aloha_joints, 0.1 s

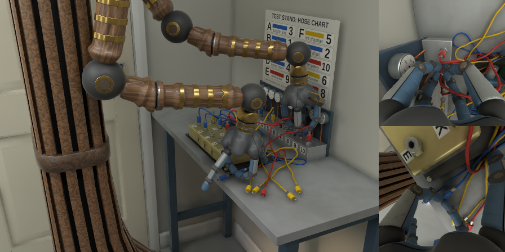R joints 13 -20 -3 103 10 -88 64, 360 -228 855, -5 20 -98, 25 -95 -21, 0, tips 0 -9 163, 131 0 168, 0 10 162, -128 0 170. L joints -38 31 3 54 -6 -78 81, 661 -159 927, 14 0 -99, -71 -70 -10, 8, tips 0 15 178, 14 0 178, 0 -13 178, -13 0 179. Torso joints 678. Camera -202 -1204 1485, 35 86 -38, 92 -39 -3
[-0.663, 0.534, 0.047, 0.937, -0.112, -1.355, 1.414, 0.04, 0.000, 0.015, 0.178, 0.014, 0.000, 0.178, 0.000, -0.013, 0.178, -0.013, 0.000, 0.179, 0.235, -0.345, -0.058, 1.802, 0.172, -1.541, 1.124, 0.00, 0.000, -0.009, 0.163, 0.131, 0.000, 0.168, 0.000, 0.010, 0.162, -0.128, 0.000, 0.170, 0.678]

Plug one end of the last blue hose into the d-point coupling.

[-0.664, 0.531, 0.047, 0.944, -0.112, -1.354, 1.414, 0.00, 0.000, -0.010, 0.160, -0.021, 0.000, 0.149, 0.000, 0.024, 0.148, 0.025, 0.000, 0.148, 0.235, -0.347, -0.060, 1.815, 0.170, -1.554, 1.129, 0.00, 0.000, -0.001, 0.156, 0.123, 0.000, 0.173, 0.000, -0.003, 0.153, -0.120, 0.000, 0.175, 0.678]
